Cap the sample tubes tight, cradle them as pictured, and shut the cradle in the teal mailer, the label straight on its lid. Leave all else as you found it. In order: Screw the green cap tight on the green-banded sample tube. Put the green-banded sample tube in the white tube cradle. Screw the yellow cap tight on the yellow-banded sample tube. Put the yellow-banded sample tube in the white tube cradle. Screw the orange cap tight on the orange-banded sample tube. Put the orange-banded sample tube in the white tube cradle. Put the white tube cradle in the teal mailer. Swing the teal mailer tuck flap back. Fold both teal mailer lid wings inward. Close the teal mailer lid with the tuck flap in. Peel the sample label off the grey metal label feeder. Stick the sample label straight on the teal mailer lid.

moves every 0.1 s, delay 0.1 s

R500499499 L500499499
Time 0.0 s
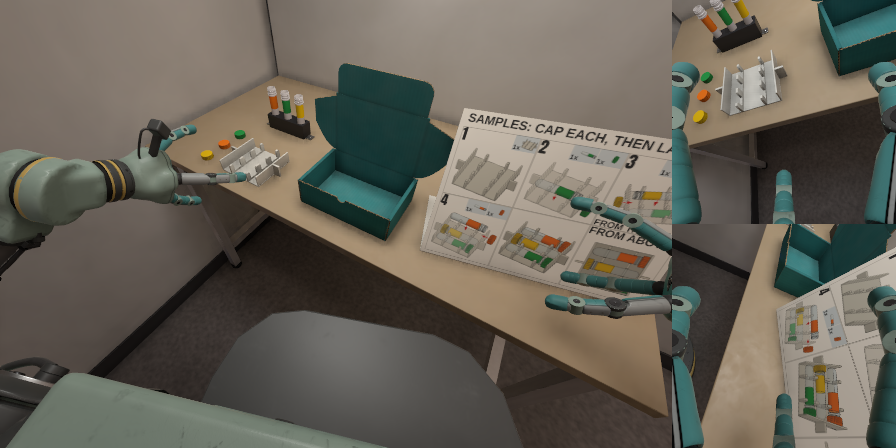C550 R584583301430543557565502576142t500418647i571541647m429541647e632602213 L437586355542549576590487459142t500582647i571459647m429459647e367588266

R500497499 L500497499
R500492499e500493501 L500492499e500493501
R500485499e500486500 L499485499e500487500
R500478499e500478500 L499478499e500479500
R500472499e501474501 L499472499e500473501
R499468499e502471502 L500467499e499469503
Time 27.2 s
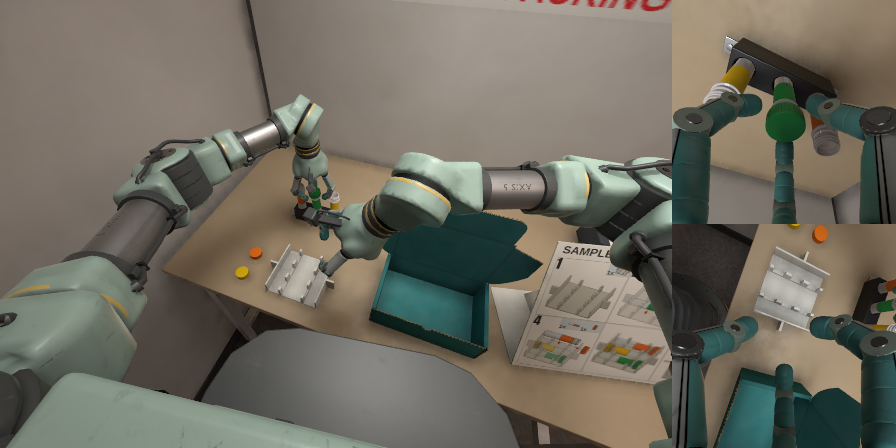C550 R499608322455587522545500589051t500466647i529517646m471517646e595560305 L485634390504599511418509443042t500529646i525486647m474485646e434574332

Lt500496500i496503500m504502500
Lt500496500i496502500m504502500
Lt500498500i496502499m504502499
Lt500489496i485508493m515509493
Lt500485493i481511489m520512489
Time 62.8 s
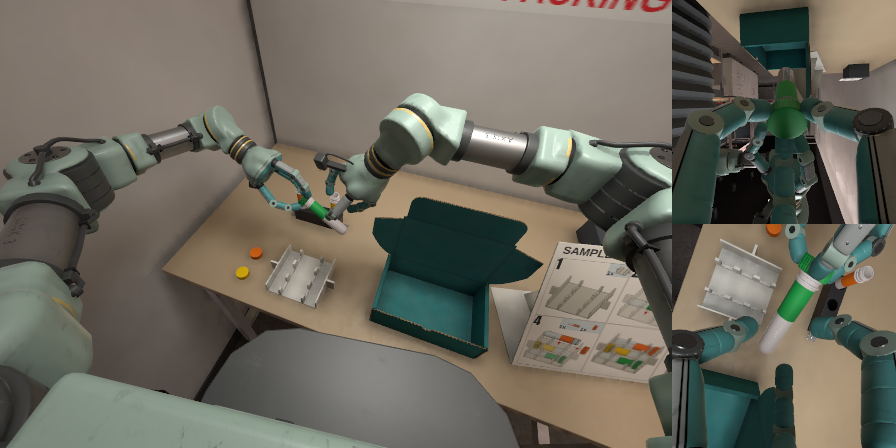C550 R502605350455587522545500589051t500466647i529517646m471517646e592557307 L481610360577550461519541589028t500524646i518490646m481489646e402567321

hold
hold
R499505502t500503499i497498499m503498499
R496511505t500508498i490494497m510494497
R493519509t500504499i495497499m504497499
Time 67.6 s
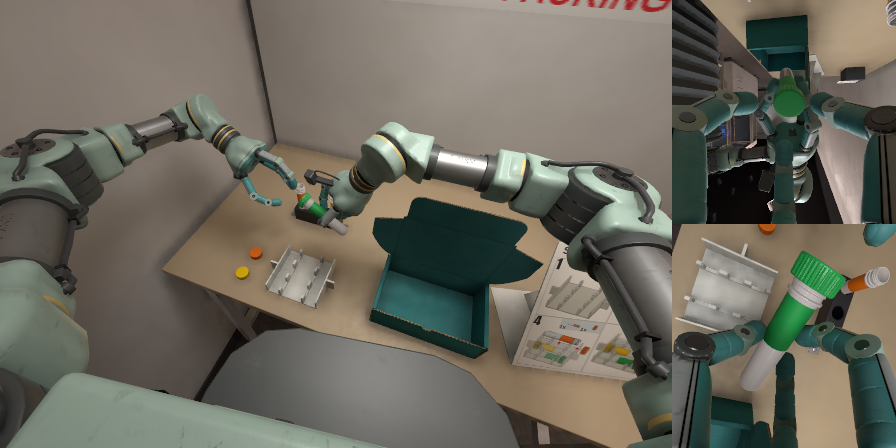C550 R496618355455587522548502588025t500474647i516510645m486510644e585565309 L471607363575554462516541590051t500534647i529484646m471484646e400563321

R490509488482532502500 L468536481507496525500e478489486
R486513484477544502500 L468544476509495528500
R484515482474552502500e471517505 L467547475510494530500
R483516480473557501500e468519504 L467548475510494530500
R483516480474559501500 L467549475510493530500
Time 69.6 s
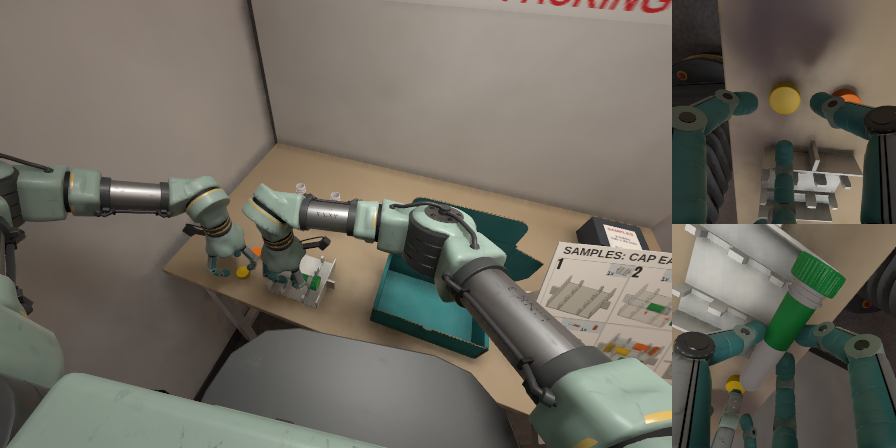C550 R473648329503600499466500406025t500474647i516510645m486510645e539583309 L436654343500600500471500596051t500534646i529484646m471484646e385560309

hold
hold
hold
R500504497 L500501498
R499509497500501501500e497504498 L501505498
R500511497e497503498 L501512499
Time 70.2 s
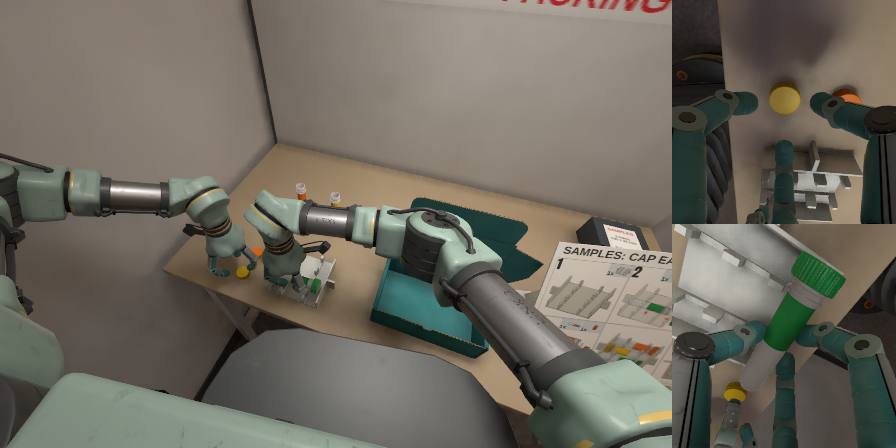C550 R473651329503600499465500406025t500474647i516510645m486510645e539585308 L436654343500600500471500596051t500534646i529484646m471484646e385560309

R500510498e497501499 L501517499
R501510499 L501520499
R501511498 L501520498
R501509498 L501516498
R501506498501500500500 L501511499
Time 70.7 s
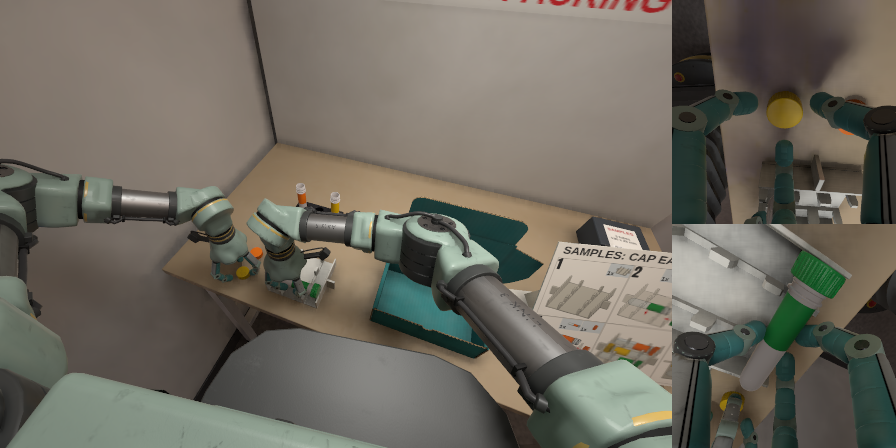C550 R473656329502600498464499407025t500474647i516510645m486510645e538586307 L436662343500600500471500596051t500534646i529484646m471484646e387564310

hold
L501501499
R501499499
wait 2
Rt500507497i500496499m501496499 Lt500495500i497501500m504502500
Rt500501500i499500500m501500500
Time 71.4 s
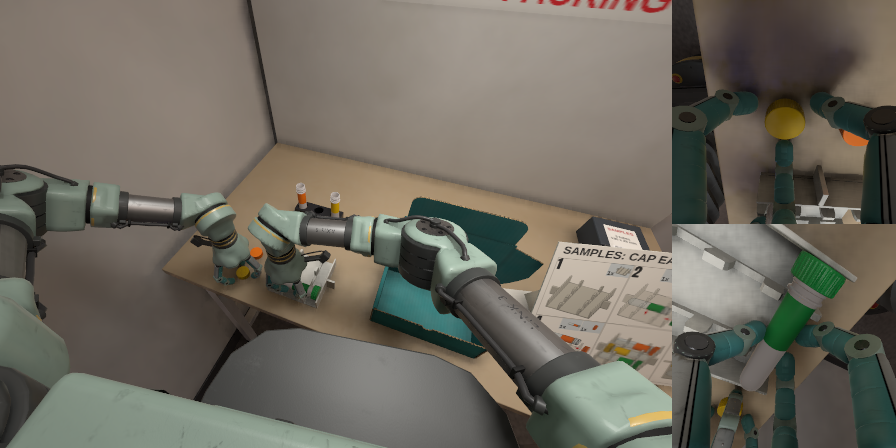C550 R473658329502600499464500407025t500474647i516510645m486510645e538588307 L436665343500600500471500596051t500534646i529484646m471484646e388566310

Rt500499500i501501500m499501500 Lt500495500i497502500
Rt500498500i503501500m497501500 Lt500495500i497502500m504502500
Lt500495500i497502500
Lt500495500i497502500m504502500
Ri503501501m496502501 Lt500495500i497502500m504502500
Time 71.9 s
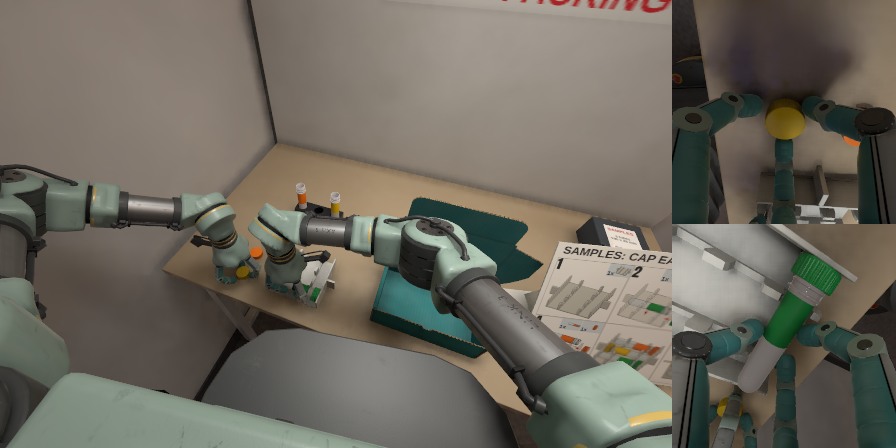C550 R473658329502600499464500407031t500472647i519511645m484511645e538588307 L436665343500600500471500596037t500525646i525486646m477487646e388566310

Rt500501500i503502501m495502501 Lt500495500i497502500
Ri504502502m494502502 Lt500495500i497501501m504502500
Lt500498499i498501500m502502499
Lt500494497i492505497m509506496
Rm497501501 Lt500489495i486508493m515509493
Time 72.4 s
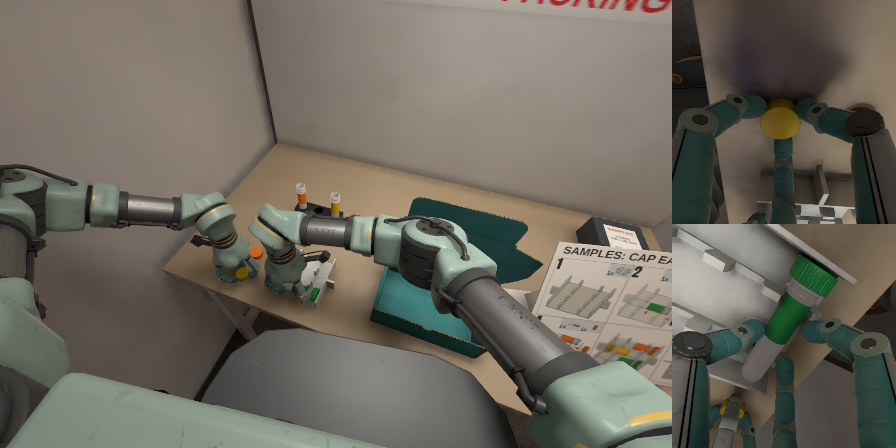C550 R473658329502600499464500407036t500472647i522513646m479513646e538588307 L436665343500600500471500596031t500521647i522487647m479488647e387566310

R500498499m496501501 L501496499t500487494i484509492m516510492
R500496499i502501501 L501491499
R500493499m496501501 L501483499
R501490498i503501500m496501500 L500474499m516509492
R501489498i501500500m498500500 L500471499
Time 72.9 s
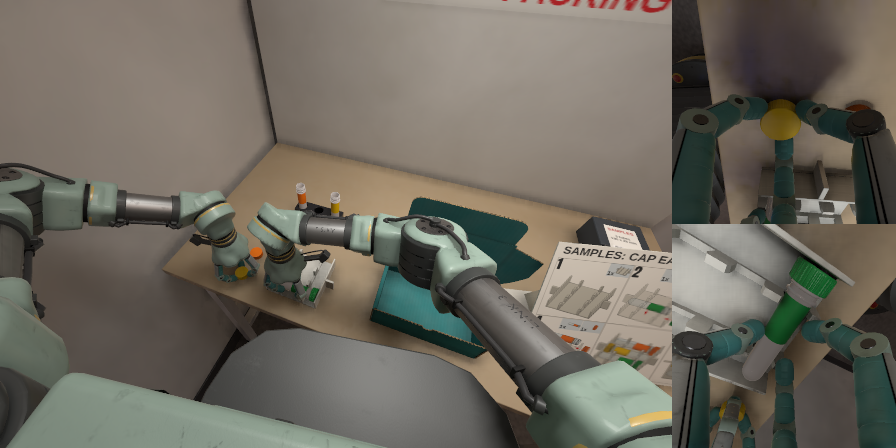C550 R473657329502600499464500407039t500472647i523514647m476514647e538587307 L436662343500600500471500596029t500520646i521488646m480489646e386564309

R502490499m501500500 L501474498
R501492499 L501482498
hold
L501495499
hold
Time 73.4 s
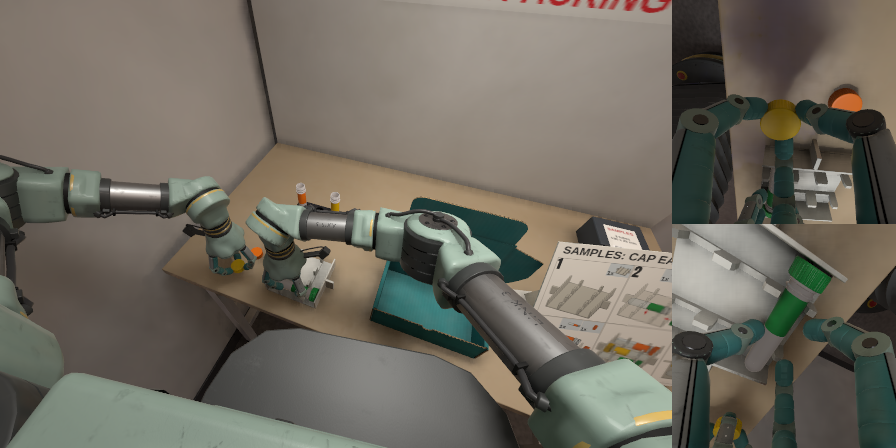C550 R473654329502600499464500407039t500472647i524514647m476514647e538585308 L436654343500600500471500596029t500520646i521488646m480489646e385561308

hold
hold
hold
R501493498t500496500i503502500m497501500 L504493501500495500500
R501486498t500494500i505503500m494503500 L508487505500489500500e507495507
R502472499i505503500 L517475511500478500500e512490512
